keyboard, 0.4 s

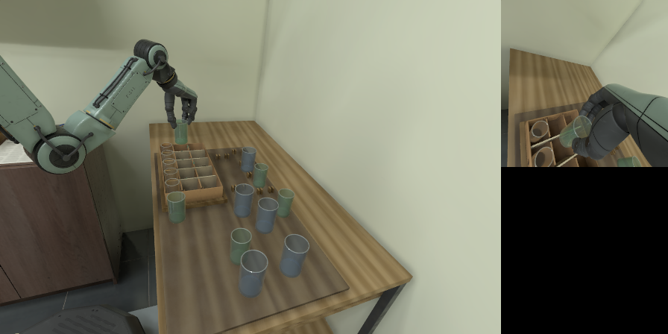R -225 331 858, 0 100 -1, 48 1 88, 43, tips 19 24 149, 31 87 150, 8 87 150, -13 52 67. Base. Camera 1331, 5 50 86, 99 -10 0

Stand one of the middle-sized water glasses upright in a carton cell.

> a15 f27 w38 q4 x15
